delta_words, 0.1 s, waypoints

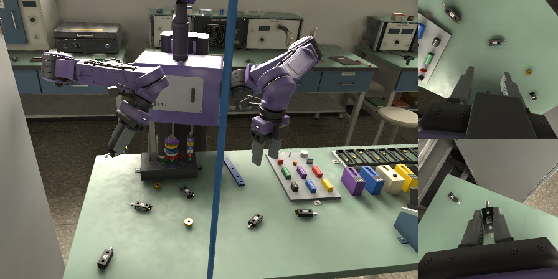R -236 484 766, -45 79 -42, -67 0 74, 21. L 180 480 739, 0 100 0, -82 0 -57, 52. Base. Camera 698, 3 51 86, 100 -5 0

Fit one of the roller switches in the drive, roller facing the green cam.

R right 8 up 7 away 18 tipaway 0 close 21 L near 1 cw 1 B500500500
